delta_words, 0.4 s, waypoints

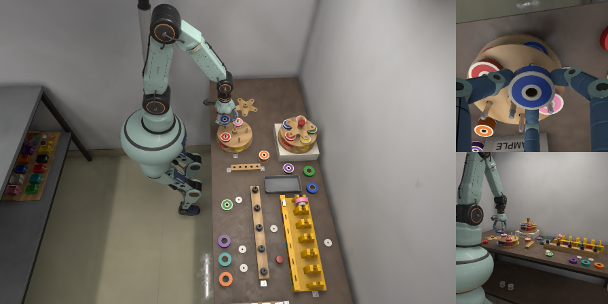R -13 1166 945, 0 100 0, 57 0 82, 46, tips 0 -32 146, 27 16 146, -26 15 146. Base. Camera 1290, 0 84 54, 100 0 0

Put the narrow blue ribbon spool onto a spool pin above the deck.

R right 2 down 13 close 15t500512496i485491494m515492494 B500500500
